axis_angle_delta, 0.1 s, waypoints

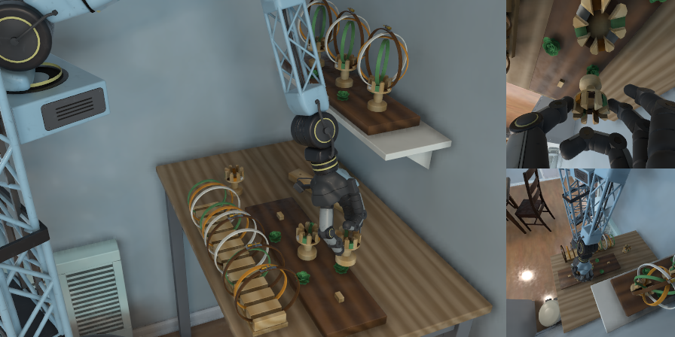R 516 -531 139, 7 -37 -93, 99 14 2, 57, tips 0 -41 176, 30 66 178, 0 39 180, -30 -25 119. Base. Camera -366 -1114 949, 60 61 -51, 71 -70 0

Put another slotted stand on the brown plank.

position: -1.4 -0.9 0.0; rotation: 0.00 0.01 -1.00 5.7; gripper: 4.2; thumb: 0.0 0.7 -0.1; index: 0.0 0.0 0.0; middle: 0.0 -0.7 -0.1; ring: 0.0 0.0 0.0
base: 0.0 0.0 0.0
